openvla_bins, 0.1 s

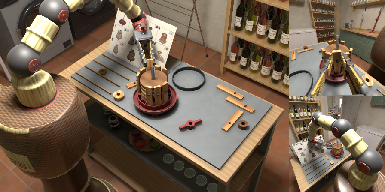R 22 -174 1743, 20 89 -41, -98 15 -15, 29. Base. Camera 1315, -7 -70 -71

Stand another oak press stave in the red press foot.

129 127 128 128 128 128 38 128 128 128
